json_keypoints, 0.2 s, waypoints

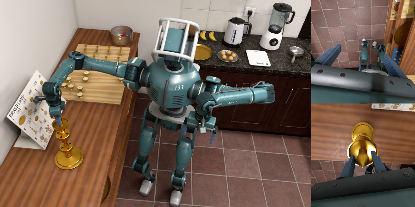R 436 -463 321, -1 0 -100, -84 -54 0, 42. L 382 228 443, 0 0 -100, 0 -100 0, 110. Base. Camera 1236 303 1407, -69 -23 -68, -35 94 4
{"right": {"points": [436.8, -462.9, 440.9, 462.2, -446.2, 320.8, 410.1, -479.2, 321.0]}, "left": {"points": [381.6, 228.5, 562.8, 381.6, 163.4, 442.8, 381.5, 293.4, 442.7]}, "base": [0.0, 0.0, 0.000]}

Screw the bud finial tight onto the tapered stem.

{"right": {"points": [436.5, -463.7, 441.9, 451.6, -436.1, 322.1, 420.7, -489.4, 321.8]}, "left": {"points": [381.7, 228.6, 562.6, 381.7, 163.5, 442.7, 381.7, 293.5, 442.5]}, "base": [-0.1, 0.0, 0.000]}
